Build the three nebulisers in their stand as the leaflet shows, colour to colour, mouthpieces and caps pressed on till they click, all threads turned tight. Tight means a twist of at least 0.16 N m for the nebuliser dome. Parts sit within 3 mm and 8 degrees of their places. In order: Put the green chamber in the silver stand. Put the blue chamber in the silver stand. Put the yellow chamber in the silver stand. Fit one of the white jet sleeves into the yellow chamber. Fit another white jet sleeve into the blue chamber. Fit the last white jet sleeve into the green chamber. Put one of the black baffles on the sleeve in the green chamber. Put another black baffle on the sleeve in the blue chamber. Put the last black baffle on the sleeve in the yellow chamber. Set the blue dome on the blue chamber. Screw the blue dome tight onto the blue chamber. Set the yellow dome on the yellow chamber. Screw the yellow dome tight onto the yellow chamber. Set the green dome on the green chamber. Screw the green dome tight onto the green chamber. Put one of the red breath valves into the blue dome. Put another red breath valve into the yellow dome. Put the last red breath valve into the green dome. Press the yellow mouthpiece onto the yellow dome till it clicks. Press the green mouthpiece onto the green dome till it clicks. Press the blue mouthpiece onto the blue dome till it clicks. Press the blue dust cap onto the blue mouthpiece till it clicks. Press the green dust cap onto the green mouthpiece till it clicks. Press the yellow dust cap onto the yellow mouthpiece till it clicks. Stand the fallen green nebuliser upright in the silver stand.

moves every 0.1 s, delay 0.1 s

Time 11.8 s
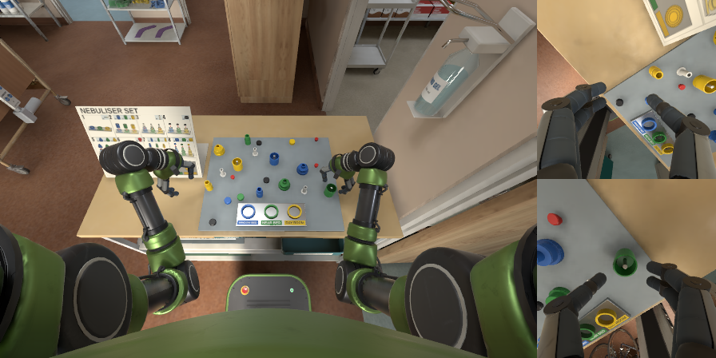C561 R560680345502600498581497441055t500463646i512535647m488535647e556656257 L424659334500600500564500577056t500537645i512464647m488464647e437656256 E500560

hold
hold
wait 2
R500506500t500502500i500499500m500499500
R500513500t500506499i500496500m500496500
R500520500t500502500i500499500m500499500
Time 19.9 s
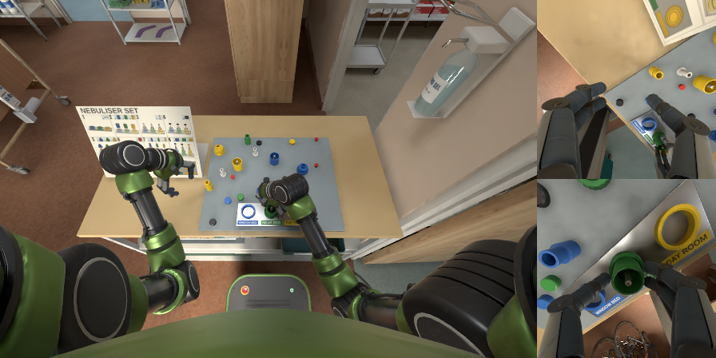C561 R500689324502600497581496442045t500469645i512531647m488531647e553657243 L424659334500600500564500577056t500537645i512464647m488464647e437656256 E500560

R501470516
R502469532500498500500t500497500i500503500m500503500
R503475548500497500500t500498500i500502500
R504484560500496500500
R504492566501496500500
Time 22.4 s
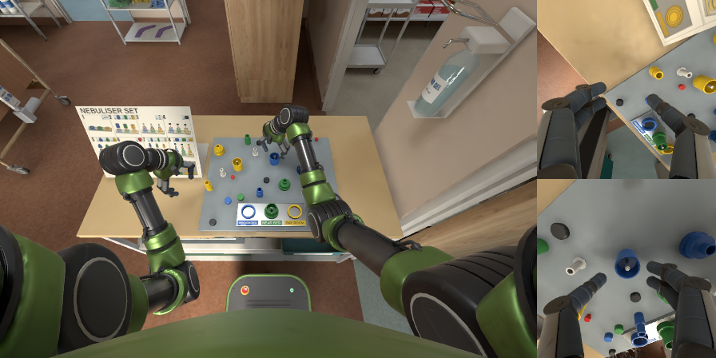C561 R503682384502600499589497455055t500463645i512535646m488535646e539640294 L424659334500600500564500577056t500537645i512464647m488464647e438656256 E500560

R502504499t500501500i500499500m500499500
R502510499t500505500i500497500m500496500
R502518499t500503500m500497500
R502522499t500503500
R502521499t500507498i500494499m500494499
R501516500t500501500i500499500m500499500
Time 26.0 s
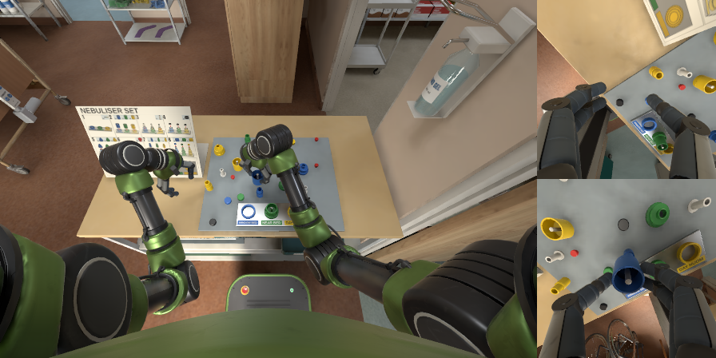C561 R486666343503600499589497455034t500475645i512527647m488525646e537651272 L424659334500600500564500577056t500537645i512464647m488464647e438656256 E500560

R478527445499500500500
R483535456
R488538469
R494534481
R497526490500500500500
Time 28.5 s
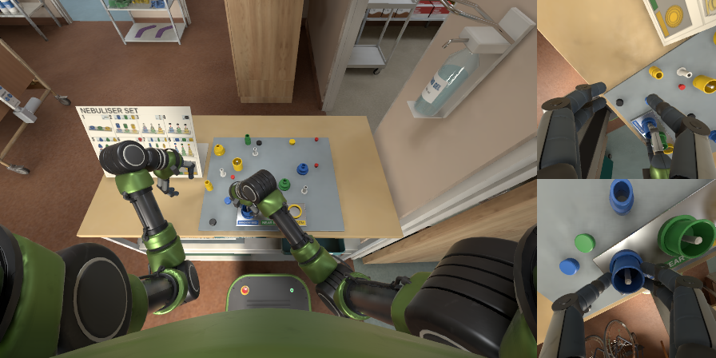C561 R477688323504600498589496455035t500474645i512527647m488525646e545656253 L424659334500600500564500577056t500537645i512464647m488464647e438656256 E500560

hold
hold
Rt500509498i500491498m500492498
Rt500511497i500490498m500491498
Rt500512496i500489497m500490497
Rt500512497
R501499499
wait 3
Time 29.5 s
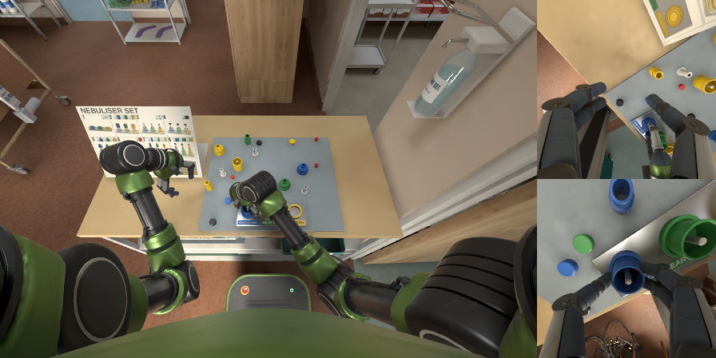C561 R477689324504600498589496455034t500475645i512526646m488525646e545656253 L424659334500600500564500577056t500537645i512464647m488464647e438656257 E500560

Rt500508498i500492499m500494499
Rt500502500i500498500m500498500
Rt500499500i500501500m500501500
Rt500498500i500502500m500502500
Rt500497500i500503500m500503500
Rt500496500i500504500m500504500
hold
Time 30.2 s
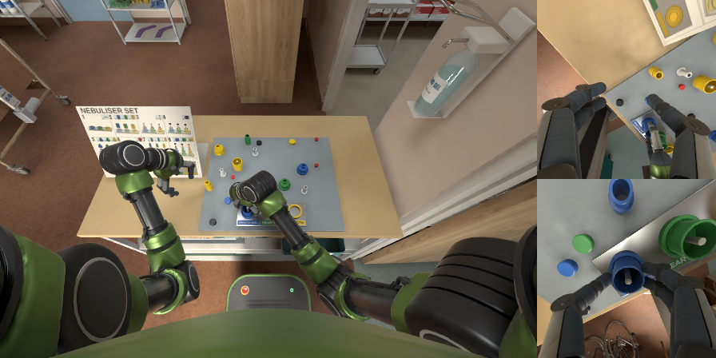C561 R477689323504600498589496455039t500472645i512529647m488527646e545656253 L424659334500600500564500577056t500537645i512464647m488464647e438656256 E500560

Rt500497500i500502500
Rt500498500
Rm500501500
R500498499t500496500i500502500m500503500
R500492499
R500484501i500502500m500503500
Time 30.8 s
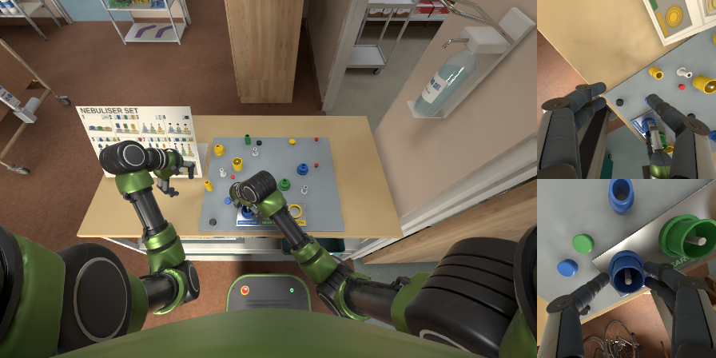C561 R477688323504600498589496455048t500467645i512532647m488532646e545656253 L424659334500600500564500577056t500537645i512464647m488464647e438656256 E500560

R498473510
R495467522500499500500t500498500i500503500m500503500
R490470538
R487478551
R485486559500499500500
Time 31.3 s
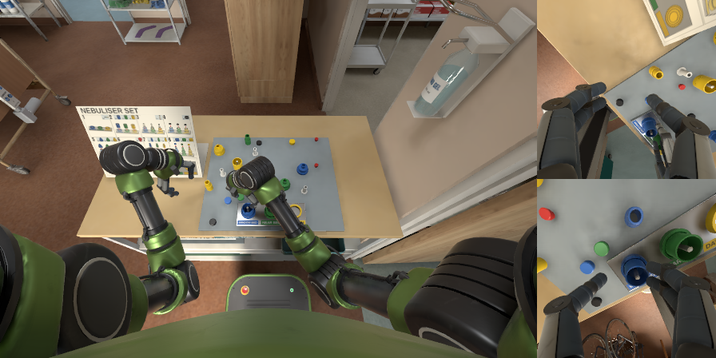C561 R475679331504600498590496456054t500464645i512535647m488535646e540654260 L424659334500600500564500577056t500537645i512464647m488464647e438656257 E500560

R484491563
R484494564501498501500
R484497565501498501500
R484499564501498501500
R485502562501498501500
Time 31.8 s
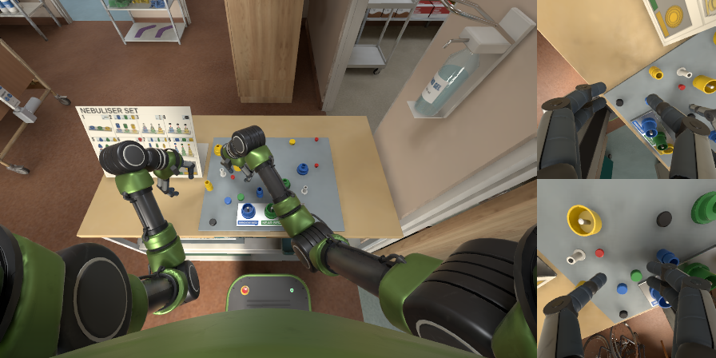C561 R468676356503600498591496458055t500463645i512536647m488536646e529646279 L424659334500600500564500577056t500537645i512464647m488464647e438656256 E500560

R487507555
R489511545
R493514530501499501500
R496513517
R499509508
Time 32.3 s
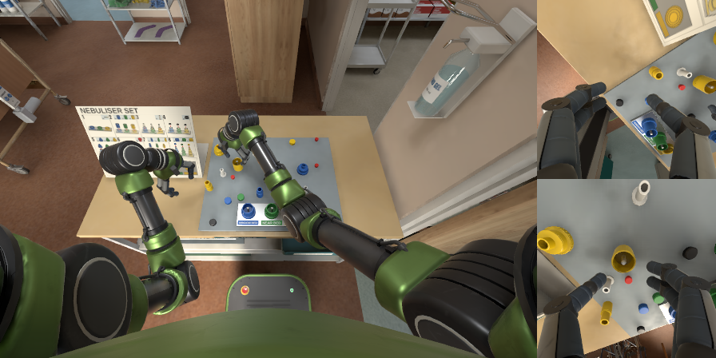C561 R464680375503600498591497460055t500463645i512536647m488536646e522635295 L424659334500600500564500577056t500537645i512464647m488464647e438656256 E500560

hold
hold
hold
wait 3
R501505499t500503500i500496500m500496500
R502512499i500497500m500498500
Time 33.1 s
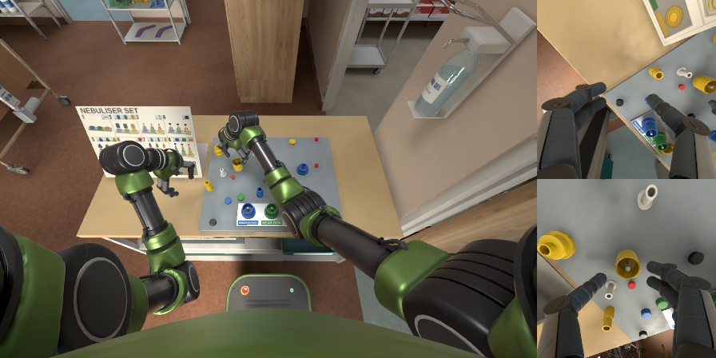C561 R463682377502600499592497460055t500463645i512536647m488536646e522634296 L424659334500600500564500577056t500537645i512464647m488464647e438656256 E500560

R502519499i500497500m500497500
R502522499t500503500i500497500m500498500
R502520499t500507499i500494499m500494500
R501516499t500501500i500499500m500499500
R501510499t500505499i500496499m500496499
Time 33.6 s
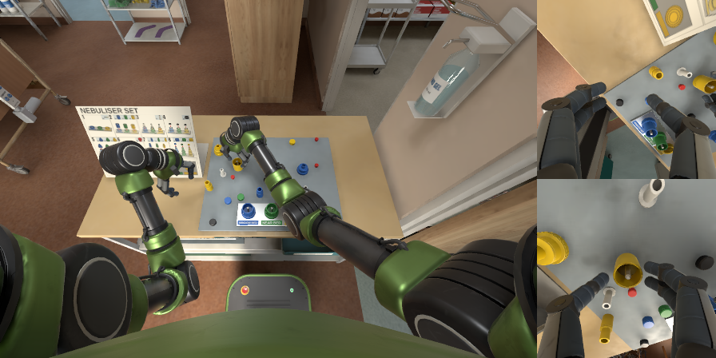C561 R463688377503600499592497460046t500468645i512531647m488532646e522634296 L424659334500600500564500577056t500537645i512464647m488464647e438656256 E500560

Rt500500501i500499500m500498500
Rt500504500i500496500m500497500
Rt500502501i500498501m500498501
Rt500504500i500496500m500496500
Rt500504500i500495500m500496500
Rt500499500i500499500m500499500
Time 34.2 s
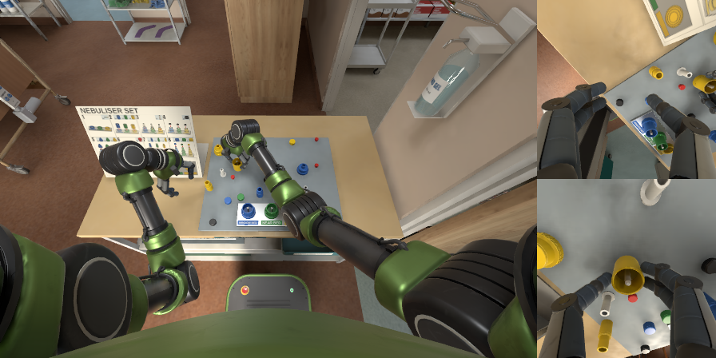C561 R463691377502600499592497460037t500473646i512527647m488527647e522634296 L424659334500600500564500577056t500537645i512464647m488464647e438656256 E500560

Rt500505499i500496499m500497499
Rt500510497i500493498m500493498
Rt500514495i500490497m500491497
Rt500513496m500491498
Ri500489497m500490498
hold
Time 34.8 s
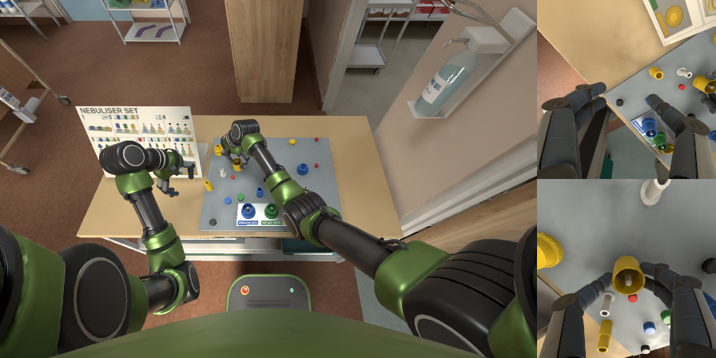C561 R463691377502600499592497460034t500475644i512526647m488526646e522634296 L424659334500600500564500577056t500537645i512464647m488464647e438656256 E500560

hold
R501490499
R502481498
R506466494
R512455489
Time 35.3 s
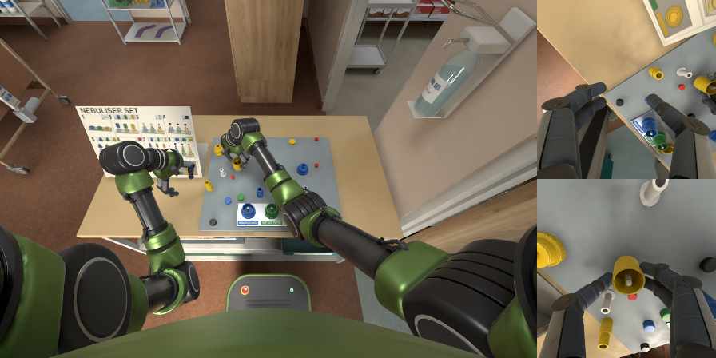C561 R463689377502600499592497460034t500475645i512526647m488526646e522634296 L424659334500600500564500577056t500537645i512464647m488464647e438656256 E500560

R521450480
R531451472
R540459464
R546467459
R549477455499500499500
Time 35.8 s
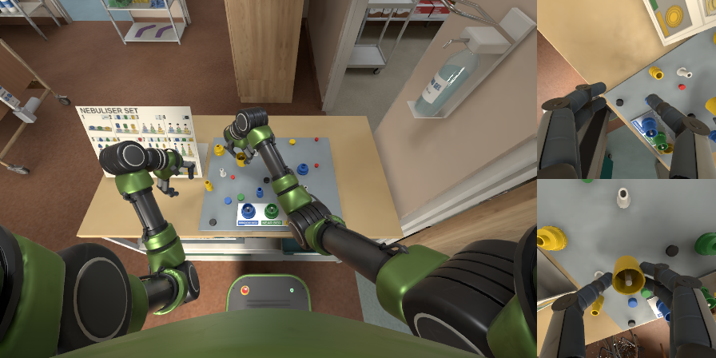C561 R472671370502600500592498460034t500475645i512526647m488526646e527640290 L424659334500600500564500577056t500537645i512464647m488464647e438656256 E500560

R551484453
R553490452
R553495451
R554499451
R553503451
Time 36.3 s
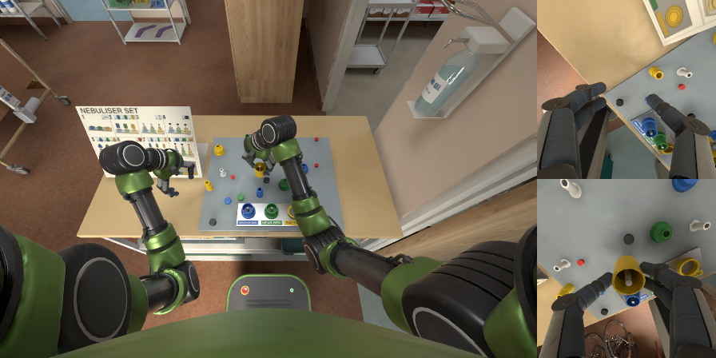C561 R491665352502600499592498460034t500475645i512526647m488526646e538649276 L424659334500600500564500577056t500537645i512464647m488464647e438656256 E500560

R553507452
R552512453499500499500
R550520455
R545527458
R536533466
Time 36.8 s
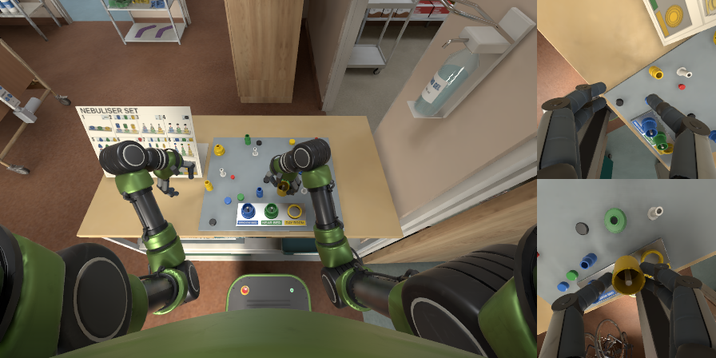C561 R512668334503600499592497460034t500475645i512526647m488526646e549656256 L424659334500600500564500577056t500537645i512464647m488464647e437656256 E500560

R526536475
R516532484
R509526491500500499500
R504516496
hold
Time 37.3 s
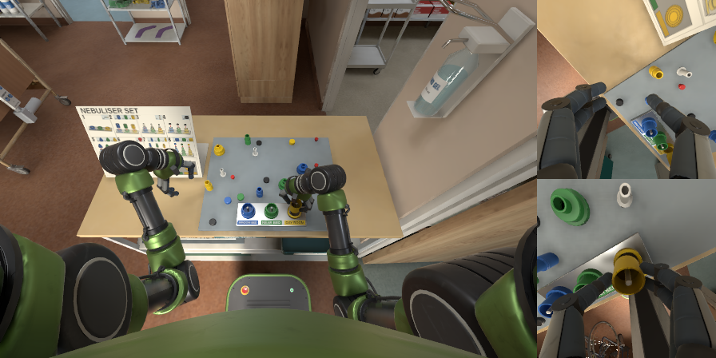C561 R522681324503600498592497460034t500475645i512526647m488526646e554657240 L424659334500600500564500577056t500537645i512464647m488464647e437656257 E500560

hold
R500501499
hold
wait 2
R500501499
R500503498
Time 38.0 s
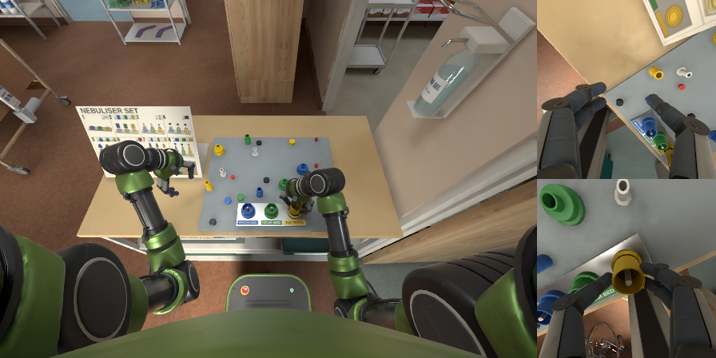C561 R522683324504600498592496460034t500475645i512526647m488526646e554656239 L424659334500600500564500577056t500537645i512464647m488464647e437656257 E500560

R500505497
R500506497
R500507498
R500507499
R500507499
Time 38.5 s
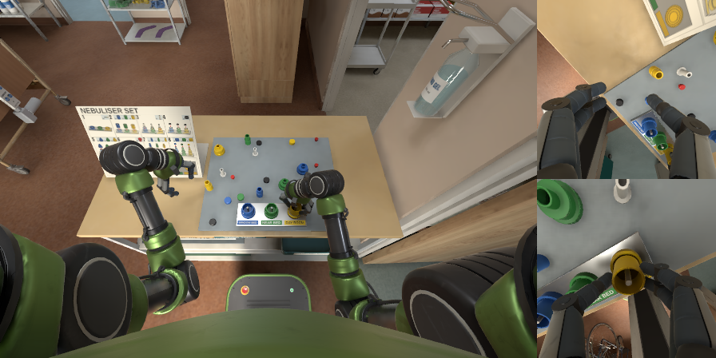C561 R522685324504600498592496460034t500475645i512526647m488526646e554656238 L424659334500600500564500577056t500537645i512464647m488464647e437656256 E500560

R500507499
R500507499
R500507499
R500506499
hold
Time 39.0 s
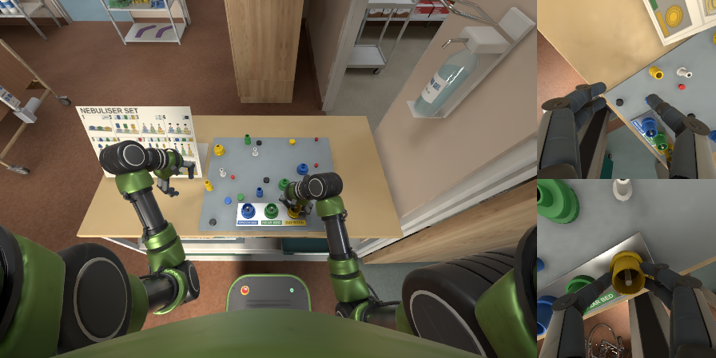C561 R522688324504600498592496460034t500475645i512526647m488526646e554656237 L424659334500600500564500577056t500537645i512464647m488464647e437656257 E500560

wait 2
Rt500506499i500494499m500494499
Rt500501500i500499500m500499500
Rt500499500i500501500m500501500
Rt500498500i500503500m500503500
Rt500496500i500504500m500504500
hold
Rt500497500
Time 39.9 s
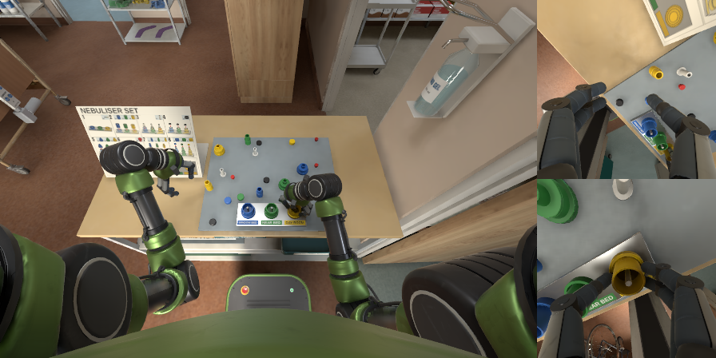C561 R522689324504600498592496460040t500472645i512529647m488529647e555656236 L424659334500600500564500577056t500537645i512464647m488464647e437656257 E500560

Rt500498500i500502500
R501496499t500495500i500504500m500503500
R501488500m500503500
R503478504500499500500
R506469514i500501500
R513469526t500507501i500495500m500495500
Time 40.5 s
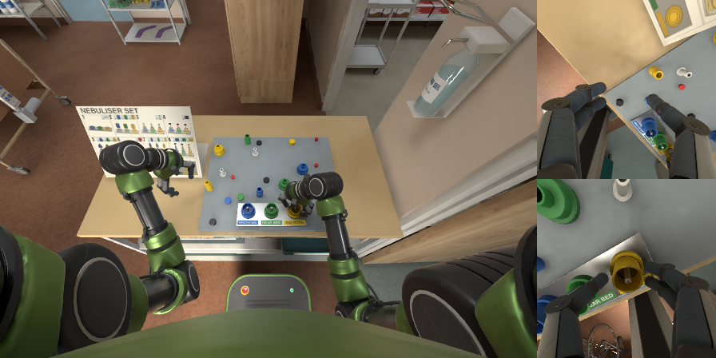C561 R522687324504600499592496460050t500466645i512534647m488533646e554656237 L424659334500600500564500577056t500537645i512464647m488464647e437656257 E500560

R520480541500498500500t500510501i500490500m500495500
R524493549500497500500t500506500i500495500
R524502550500497500500t500505500i500495500m500495500
R521506543500497500500i500496500m500495500
R516506531m500495500
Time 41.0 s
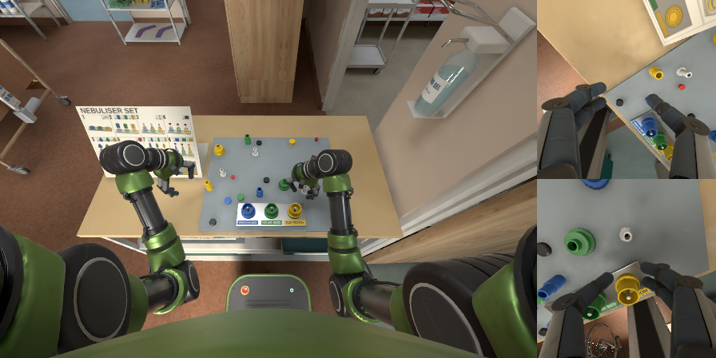C561 R529680339504600498593496463037t500473645i512527647m488528647e552656254 L424659334500600500564500577056t500537645i512464647m488464647e437656256 E500560

R511506520t500504499i500497499m500498499
R506503510501499500500t500501500i500499500m500498500
Rm500499500
R501500501t500499500
Rt500499500
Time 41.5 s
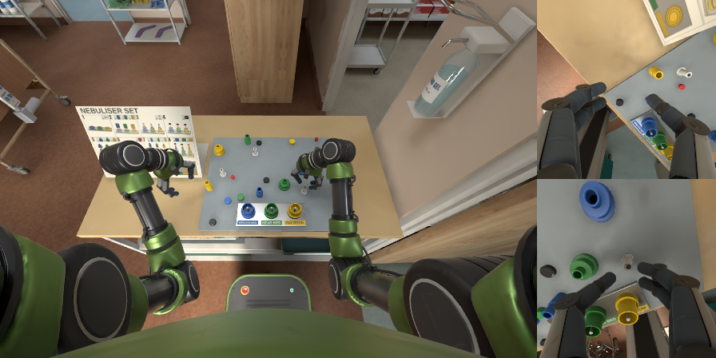C561 R534682348503600499594496465030t500476645i512523646m488524646e552655261 L424659334500600500564500577056t500537645i512464647m488464647e437656256 E500560

hold
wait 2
R501509498
R502518497t500504500i500496500m500496500
R502523497t500505500i500495500
R501522498i500495500m500496500
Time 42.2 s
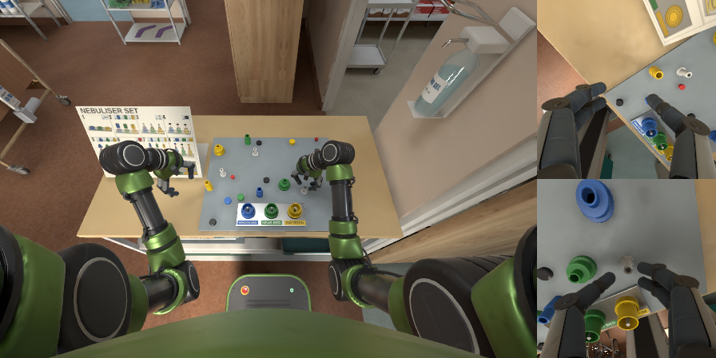C561 R534685348504600499594496465028t500477645i512522647m488522646e552655260 L424659334500600500564500577056t500537645i512464647m488464647e437656256 E500560

R501515499t500505500i500495500m500496500
Rt500505500i500495500m500496500
Rm500496500
Rm500499500
R500500499t500505498i500496499m500496499
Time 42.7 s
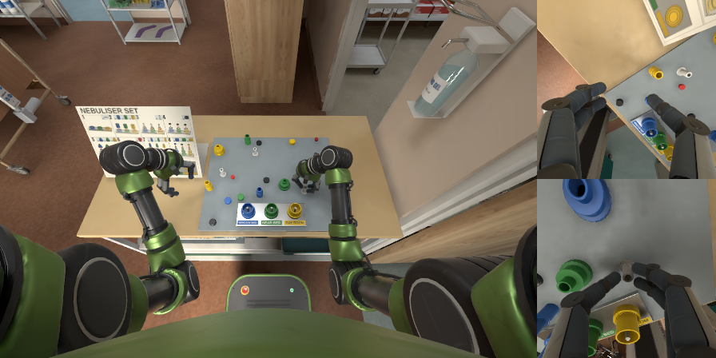C561 R534690348504600499594496465015t500484645i512515647m488516646e552655258 L424659334500600500564500577056t500537645i512464647m488464647e437656256 E500560

Rt500505500i500495500m500496500
Ri500495500
Ri500496500m500497500
Rt500498500i500501500m500496500
Rt500498500i500501500m500499500
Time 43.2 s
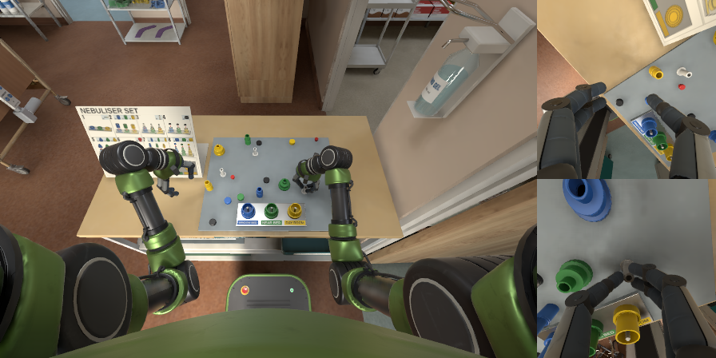C561 R534690348504600499594496465007t500488646i512511647m488513646e552655258 L424659334500600500564500577056t500537645i512464647m488464647e437656256 E500560

Rt500504499i500497499
Rt500508497i500494498m500497498
Rt500506498i500495498m500498499
Rt500503499i500496499m500497499
Rt500503499m500496499
